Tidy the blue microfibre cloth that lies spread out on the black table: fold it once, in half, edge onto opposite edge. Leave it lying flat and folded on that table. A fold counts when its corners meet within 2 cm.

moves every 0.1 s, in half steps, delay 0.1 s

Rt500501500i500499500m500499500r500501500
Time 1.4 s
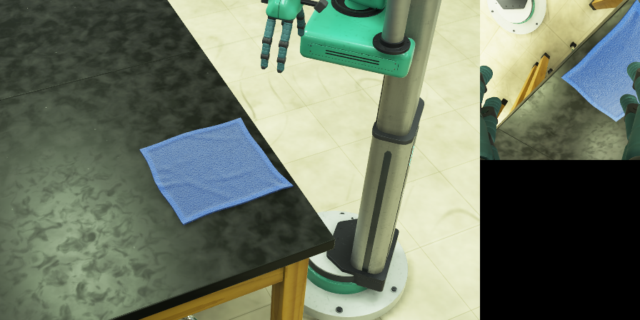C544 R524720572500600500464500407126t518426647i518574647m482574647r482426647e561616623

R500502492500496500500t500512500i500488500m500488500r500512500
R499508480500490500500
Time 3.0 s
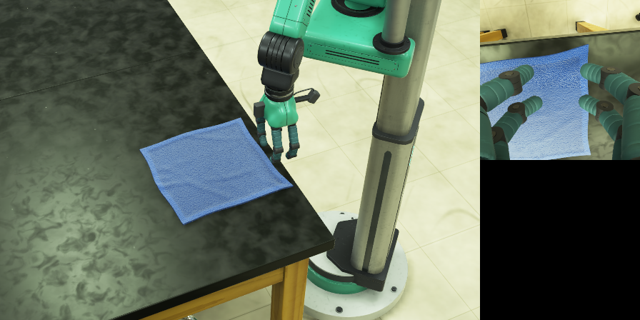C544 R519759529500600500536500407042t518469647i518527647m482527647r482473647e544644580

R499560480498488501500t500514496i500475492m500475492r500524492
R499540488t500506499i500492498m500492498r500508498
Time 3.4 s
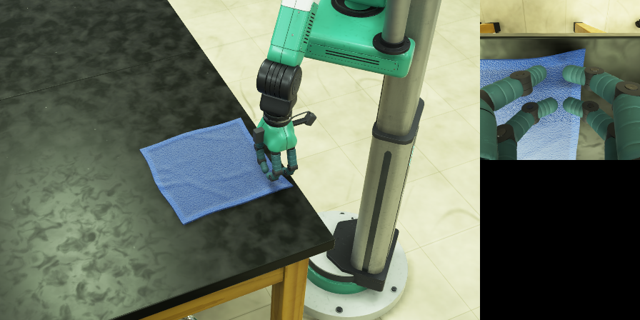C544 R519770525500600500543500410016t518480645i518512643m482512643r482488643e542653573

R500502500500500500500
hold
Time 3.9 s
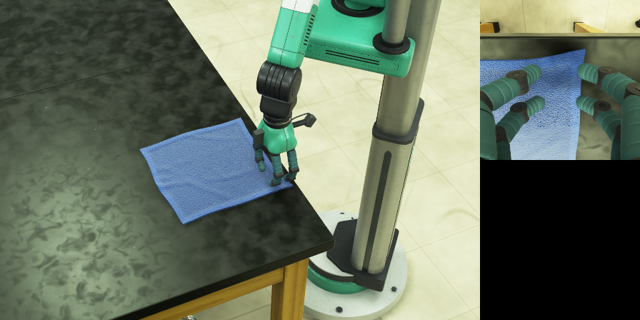C544 R519771525500600500543500410034t518475646i518525646m482525646r482475646e542654573

R501510502
R499512502
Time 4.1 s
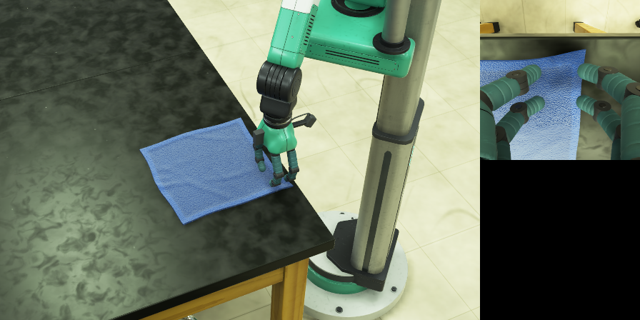C544 R519771525500600500543500410035t518475646i518525646m482525646r482475646e542654573

R499512502
R499512502
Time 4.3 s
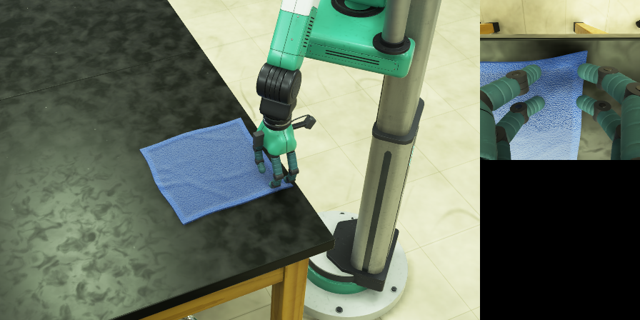C544 R519773525500600500543500410035t518475646i518525646m482525646r482475646e541654572

R499512502500498500500
R499512502
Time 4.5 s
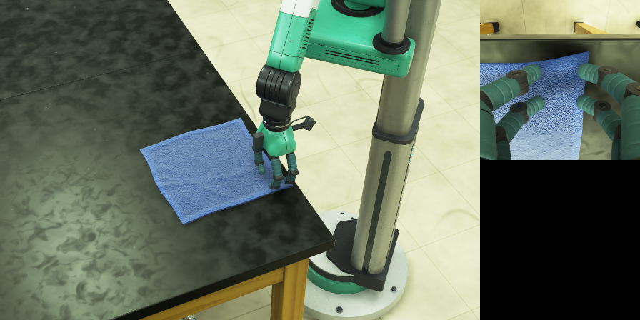C544 R519774526500600500543500410035t518475646i518525646m482525646r482475646e541655572

R500512500
R500512500
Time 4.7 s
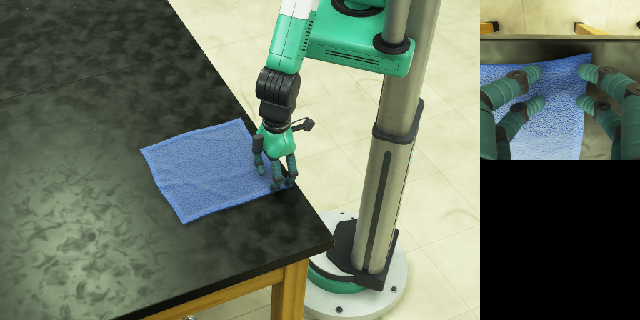C544 R519775526500600500544500410035t518475646i518525646m482525646r482475646e541656572

R500512500
R500514500
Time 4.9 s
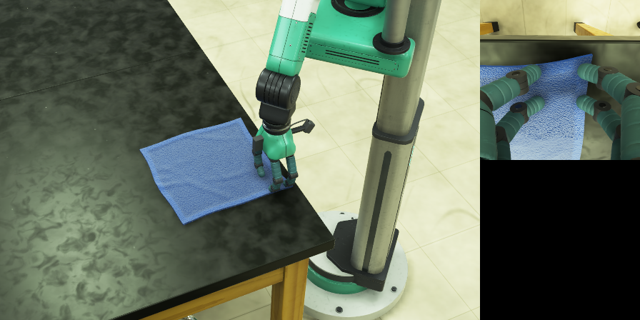C544 R519776526500600500544500410034t518475646i518525646m482525646r482475646e540656571

R500500500
hold
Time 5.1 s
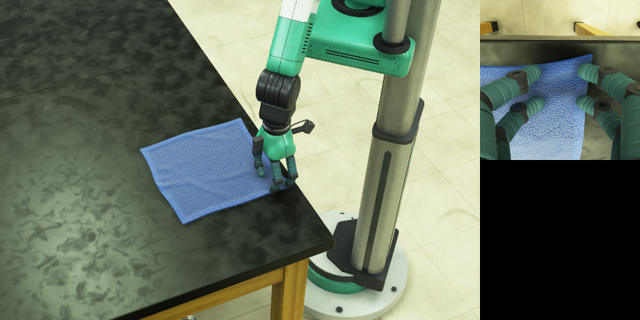C544 R519776526500600500544500410034t518474646i518525646m482525646r482475646e540657571

hold
hold
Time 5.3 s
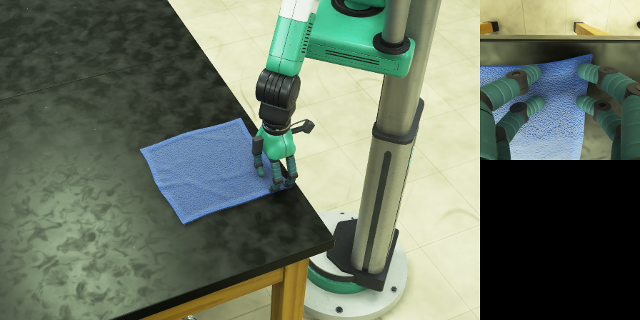C544 R519776526500600500544500410035t518474646i518525646m482525646r482475646e540657571

Ri500501501m500501501
hold
Rr500499501
R500502500
R500504500
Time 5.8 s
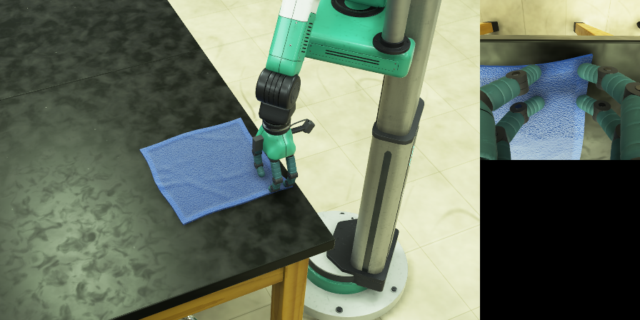C544 R519776526500600500544500410035t518475646i518525647m482525647r482475647e540657571

R497506505
R496504509t500504500i500496500m500496500r500504500
R494504514
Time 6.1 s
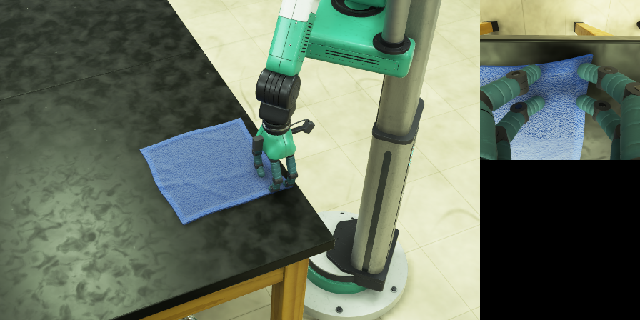C544 R518776526500600500544500410035t518475646i518525647m482525647r482475647e540656571

R494504514t500509501i500494500m500494500r500505500
R494504514t500504501i500495500m500494500r500505500
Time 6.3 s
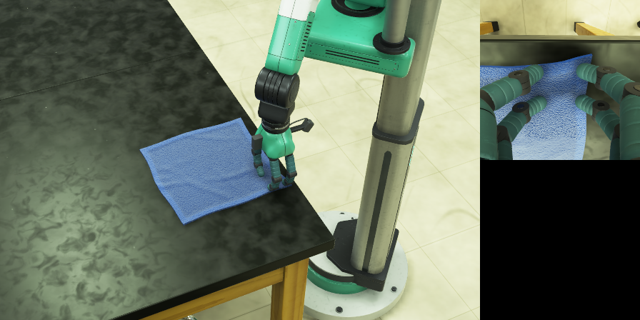C544 R518776527500600500544500410029t518478646i518523647m482523647r482478647e540656572

R495504514t500504500i500495500m500494500r500505500
R496504509t500506500i500495500m500494500r500505500
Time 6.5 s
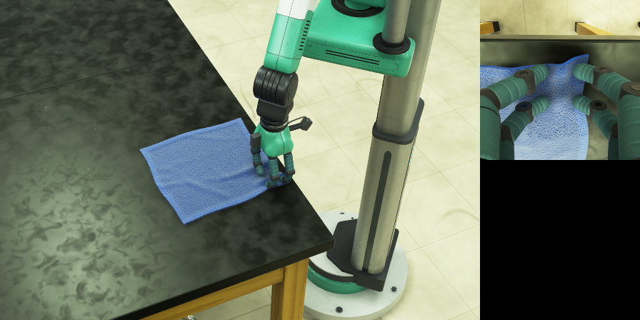C544 R517776528500600500544500410022t518482647i518520647m482520647r482481646e539656572

Ri500495500m500494500r500504500
Rt500505500i500495500m500495500r500504500
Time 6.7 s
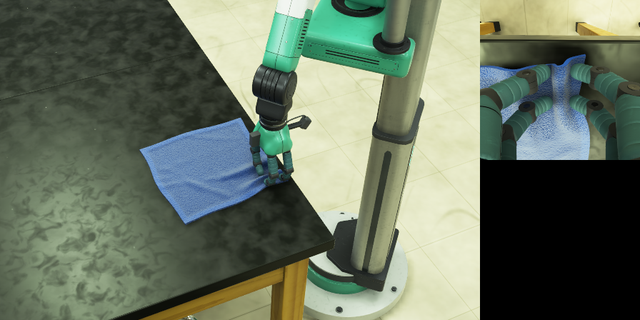C544 R517776529500600500544500410017t518485647i518517647m482517647r482485646e539655573

Rt500505500i500495500m500495500r500504500
Rt500505500i500495500m500495500r500504500
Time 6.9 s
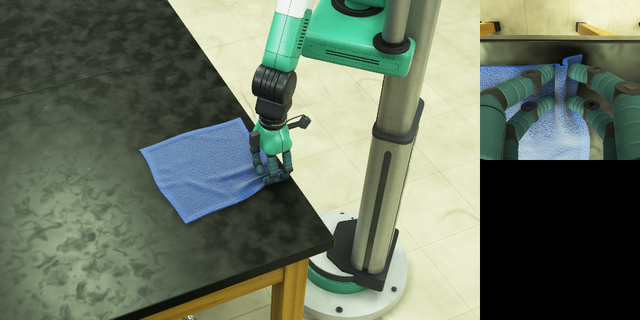C544 R517776529500600500544500410010t518488647i518515647m482513647r482487646e539655573

Rt500505500i500495500m500495500r500504500
Rt500506499i500495500m500495500r500505500
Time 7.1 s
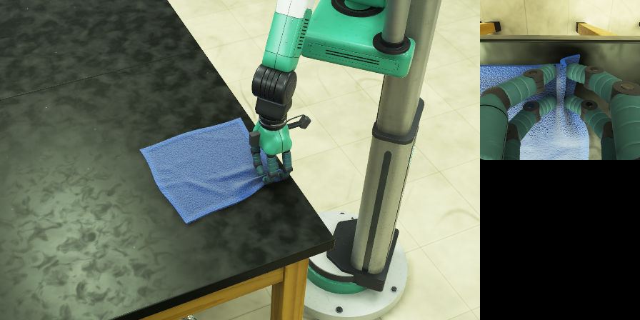C544 R517776529500600500544500410007t518490647i518513647m482511647r482489646e539655573

Rt500502499i500494500m500494500r500505500
Ri500498500m500493500r500506500
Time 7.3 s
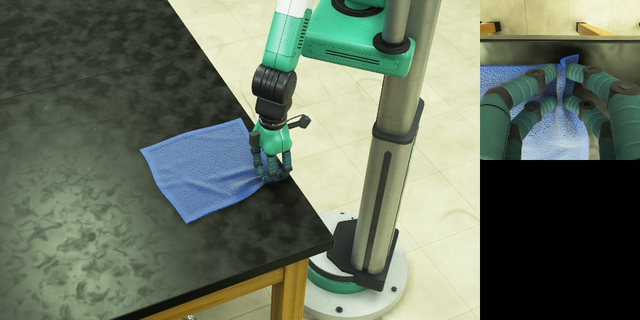C544 R517776530500600500544500410005t518491648i518512647m482510647r482489647e539655573

Ri500499499m500497499r500507499
Rt500507497i500492497m500492496r500508496
Rt500512495i500485493m500485492r500515492
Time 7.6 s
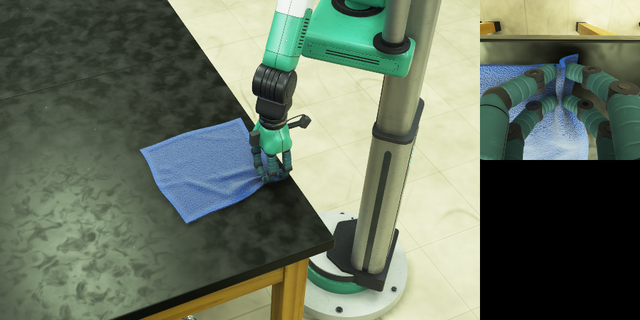C544 R517776529500600500544500410006t518490647i518512647m482509648r482490648e539655573

Rt500516492i500478489m500477488r500521488
Rt500517492i500478489m500477488r500522488
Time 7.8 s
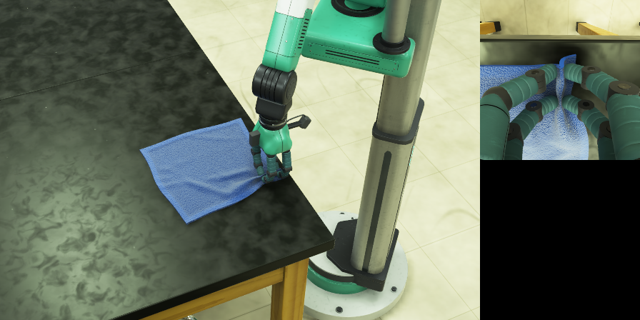C544 R517776529500600500544500410003t518491647i518510647m482509647r482490647e539655573

Rr500522489
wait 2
R500492500
R499476502499500498500
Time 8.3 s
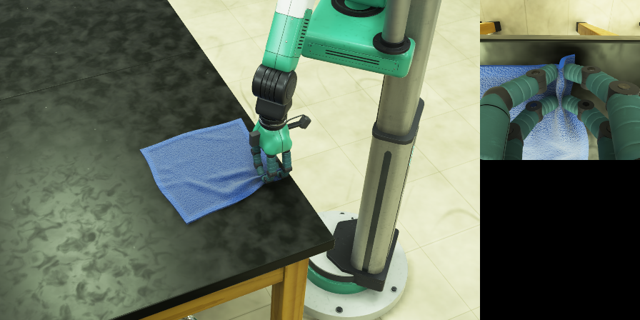C544 R517776529500600500544500410002t518492647i518510646m482508647r482491647e539655573

R493450512495500497500
R488428526491500496500
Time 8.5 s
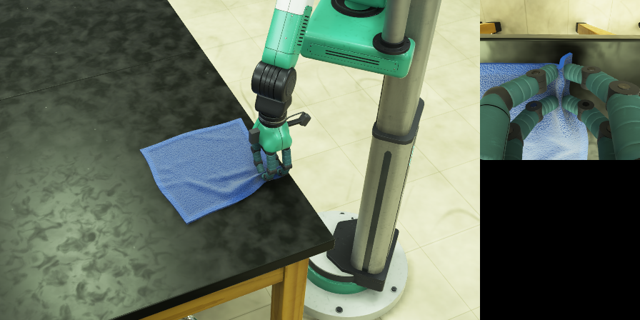C544 R517773530500600500543499410002t518492647i518510646m482508647r482491647e539654574

R481422545488500495500
R475430561485500492500
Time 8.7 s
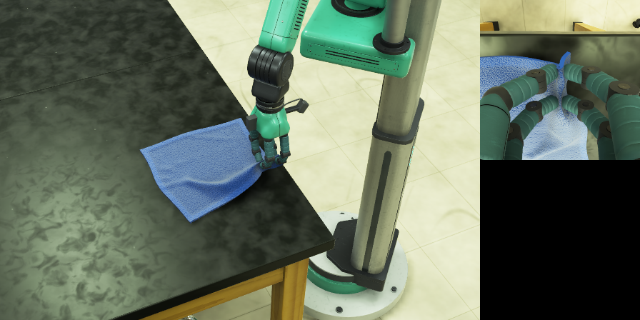C544 R515765533502600496543495410002t518492647i518510646m482508647r482491647e539648578

R466450574483500490500
R463470583483500492500
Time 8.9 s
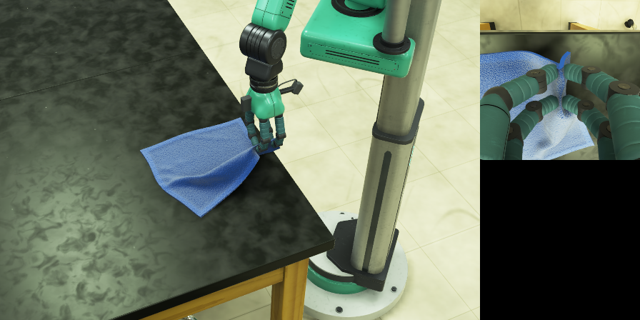C544 R513759539505599490543489410002t518492647i518510647m482508647r482491647e538642586

R460494588483500492500
R462514587483500492500
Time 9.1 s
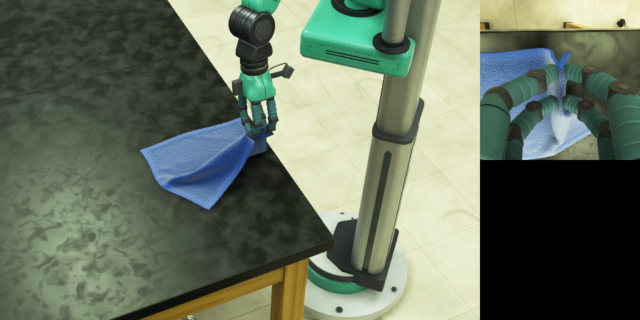C544 R509756547507598484543483411002t518492647i518510647m482508647r482491647e536637593

R462536581483500492500
R468554571483498492500t500515493
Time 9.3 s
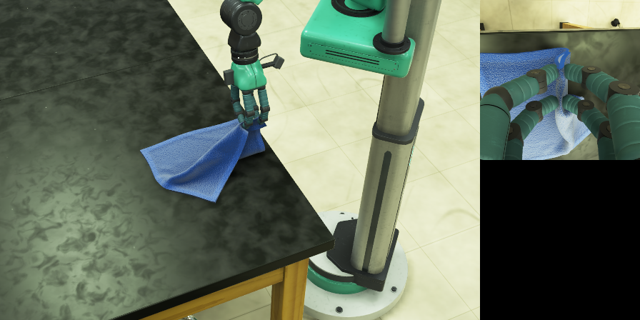C544 R505758556510597478542476412002t518492647i518510647m482508647r482491647e532636599

R478564554486498494500
R485564535490498494500
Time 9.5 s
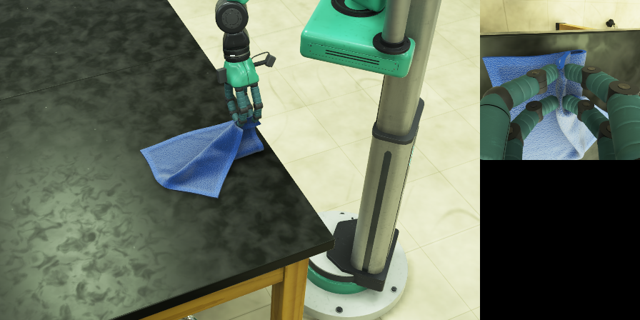C544 R502764563513595473541470414002t518493647i518510647m482509647r482491647e525638603

R492552517495500497500
R496534507498500499500
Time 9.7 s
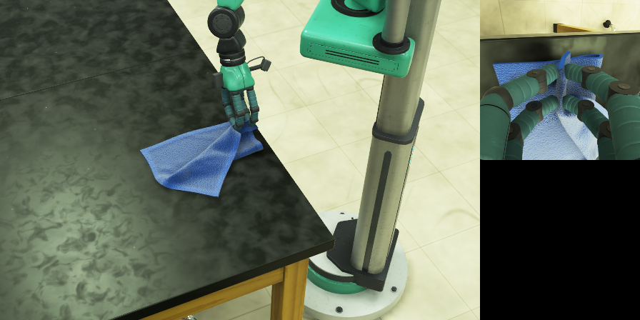C544 R501770566515594470541467415002t518493647i518510647m482509647r482491647e519642604

R499516502
hold
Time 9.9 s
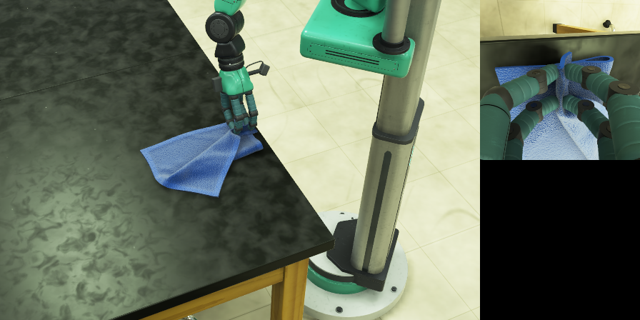C544 R501773566515594469541466415002t518493647i518510647m482509647r482491647e517645603

hold
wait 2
Ri500478490m500478489
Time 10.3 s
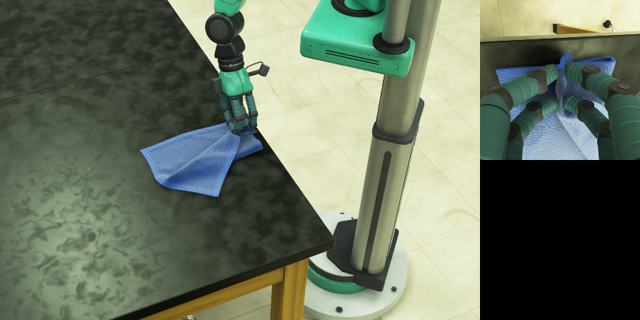C544 R501773566515594470541466415002t518493647i518511647m482509647r482491647e516645603

Rt500509495i500485493m500485492r500514493
Rt500497498i500498497m500499497r500501497
Rt500489500i500507500m500509500r500491500
Rt500489500i500510500m500511500r500490500
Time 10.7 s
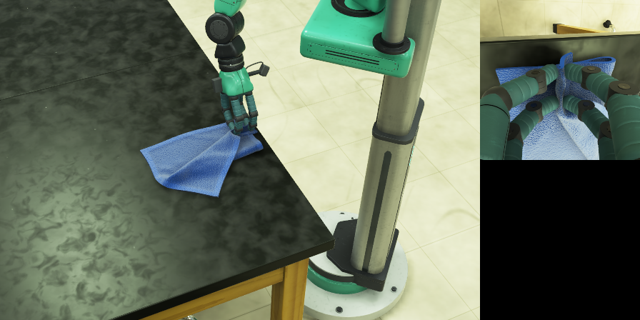C544 R501773566515594470541466415003t518491646i518510646m482509647r482491646e516645603

Rt500491500i500510501m500511500r500489501
Rt500497500i500504500m500505500r500495500
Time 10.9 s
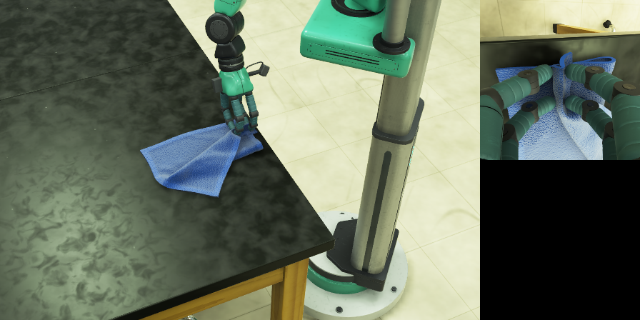C544 R501773566515594469541466415016t518483646i518515646m482515647r482485646e516645603

Ri500501500m500501500r500499500
Ri500498500m500498500r500502500
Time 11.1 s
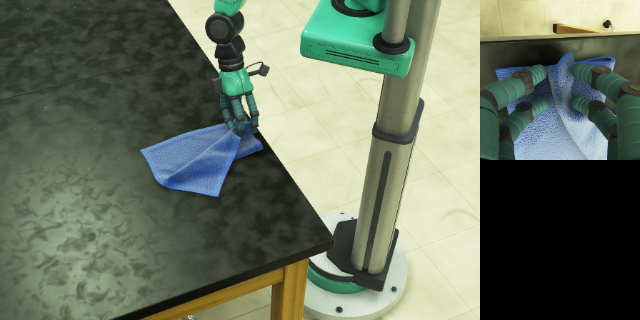C544 R501773566515594469541466415024t518480646i518520646m482520646r482480646e516645603

R499502504505500503500t500506498i500490497m500490497r500510497
R497502511512500507500t500511496i500483494m500483494r500517494
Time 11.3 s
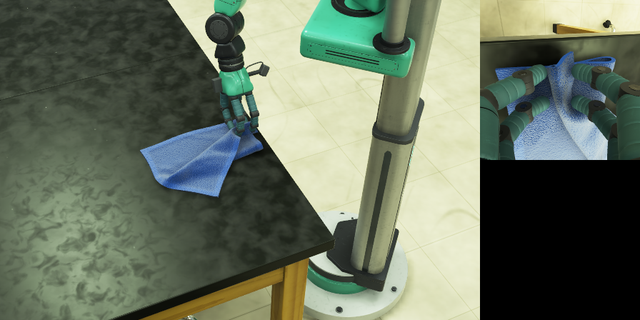C544 R501773566515594470541466415022t518481646i518519646m482519646r482481646e516645603

R493498519522500511500t500512496i500483494m500483494r500517494
R488494524528500513500t500504499i500494498m500494498r500505498
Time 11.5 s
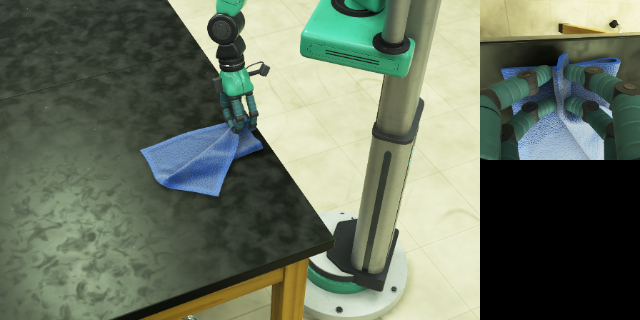C544 R500774568512596475542472414005t518488644i518509643m482510644r482490643e517645602

R488480524529500515500t500500501i500500501m500498500r500502500
R487462522529500515500t500499501i500501501m500500501r500500501
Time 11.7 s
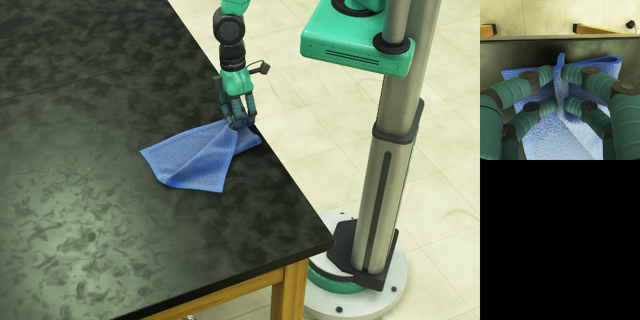C544 R499773571508598484543483411004t518488644i518508643m482510644r482490644e519643601

R487450499522492513500i500502501m500501501r500499501
R483450467515480508500t500500501i500502502m500501501r500499501
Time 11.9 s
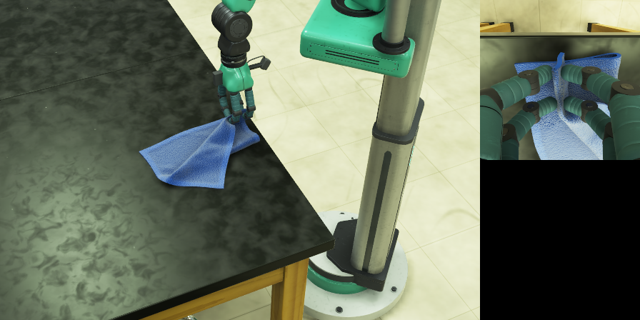C544 R498768573503600493544493411006t518487645i518509644m482511645r482489645e523641601

R479458439507470504500t500498501i500504502m500502501r500498501
R478470427502464501500t500494501i500508502m500508501r500493501
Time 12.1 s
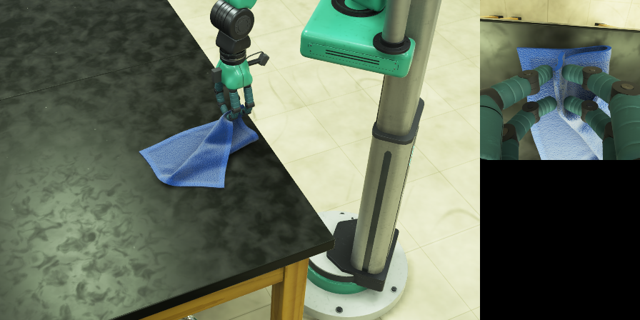C544 R496764568501600498551497414008t518486646i518511645m482511645r482488645e526639600

R479482425502462499500t500490501i500513501m500512501r500488501
R479488423500462500500t500490501i500513501m500512501r500488501
